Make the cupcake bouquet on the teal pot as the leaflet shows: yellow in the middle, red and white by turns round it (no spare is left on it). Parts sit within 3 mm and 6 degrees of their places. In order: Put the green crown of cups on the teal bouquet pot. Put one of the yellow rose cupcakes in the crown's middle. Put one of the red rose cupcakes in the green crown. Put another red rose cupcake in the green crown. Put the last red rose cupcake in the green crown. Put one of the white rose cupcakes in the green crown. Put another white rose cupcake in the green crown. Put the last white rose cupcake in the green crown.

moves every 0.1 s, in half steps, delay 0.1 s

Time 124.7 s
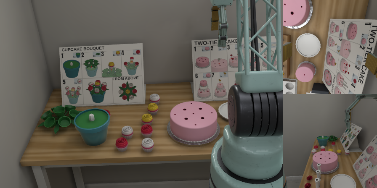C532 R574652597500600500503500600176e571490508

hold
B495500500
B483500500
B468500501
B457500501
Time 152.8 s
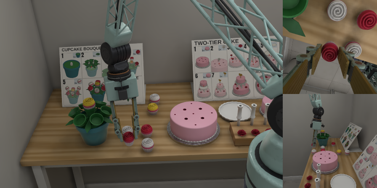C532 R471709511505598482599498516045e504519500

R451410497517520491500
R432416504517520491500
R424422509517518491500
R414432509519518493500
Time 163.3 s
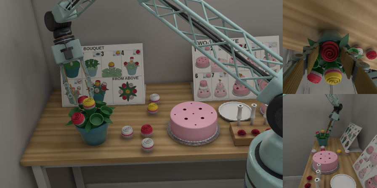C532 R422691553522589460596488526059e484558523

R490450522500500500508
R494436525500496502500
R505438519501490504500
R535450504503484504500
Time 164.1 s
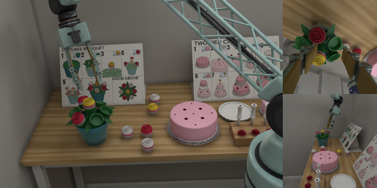C532 R434674555522591466591493541067e495540518

R592522469505472505500
R590534470505472505500
R583546473505474503500
R579556474503474504500
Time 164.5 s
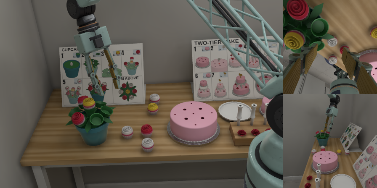C532 R455679549522594473581497558067e505525511

R575562475503472506500
R571566475505474505500
R567568476505474505500
R563566479505474505500
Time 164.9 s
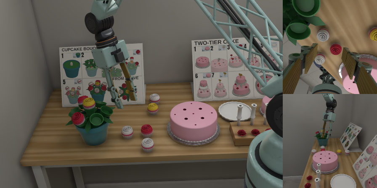C532 R472693543522595480568500573067e509521510

R559564479505476505500
R544552482505484505500
R527538489503490504500
R509518496
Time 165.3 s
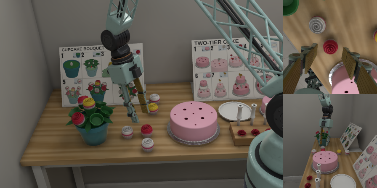C532 R484707538520597486554500584067e509522511

hold
R500500500
hold
R502504500
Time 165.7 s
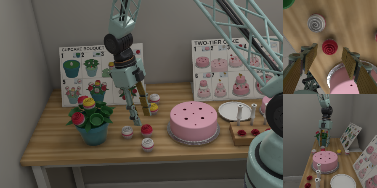C532 R485709538520597487553500585067e509522512

R504518497
R507534495
R509544494
R509544494502500500500
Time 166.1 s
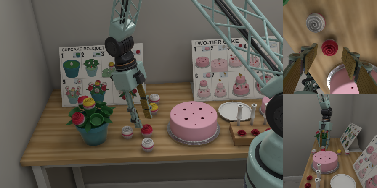C532 R486713537520597487553500585067e507525514

R507538495
R506528497
R504514499
hold
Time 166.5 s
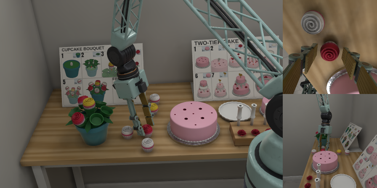C532 R488722536521597487553500585067e503530517

hold
R502500498500500500477
hold
hold
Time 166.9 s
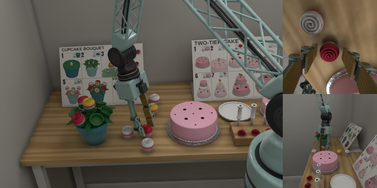C532 R488722536520597488553500585067e503531517

hold
hold
hold
hold
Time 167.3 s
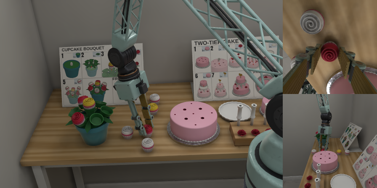C532 R488722536521597488553500585046e503531517

hold
R492474501501496504500
R484446503502494510500
R472426501503490516500
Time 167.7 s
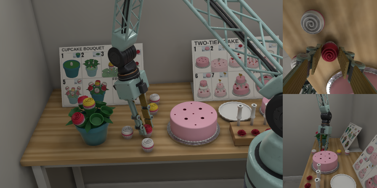C532 R487721536520597488552500586044e504529516

R457420499502486522500
R447416499503486526500
R445414498503486528500
R439420499503486528500
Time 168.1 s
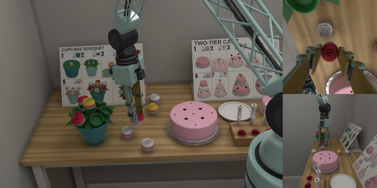C532 R479703536505600492543505590044e515514506

R433428498501484528500
R425440499501486528500
R425452501501488526500
R441478498502490520500
